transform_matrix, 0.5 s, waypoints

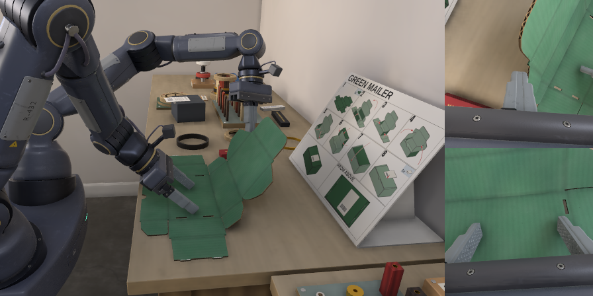R 432 -27 18, 73 0 -69, -1 -100 0, 100. L 601 118 123, -4 -39 -92, -91 -37 20, 0. Base. Camera 372 -760 445, 16 91 -39, 99 -16 4
right matrix: 0.687 -0.006 0.727 0.432 -0.004 -1.000 -0.004 -0.027 0.727 0.000 -0.687 0.018; gripper: 0.100
left matrix: 0.422 -0.906 -0.045 0.601 -0.841 -0.372 -0.392 0.118 0.339 0.203 -0.919 0.123; gripper: 0.000
base: 0.000 0.000 0.000

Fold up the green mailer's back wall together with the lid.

right matrix: 0.708 -0.008 0.706 0.431 -0.005 -1.000 -0.006 -0.029 0.706 0.000 -0.708 0.007
left matrix: 0.244 -0.960 -0.137 0.526 -0.922 -0.186 -0.339 0.118 0.300 0.209 -0.931 0.147
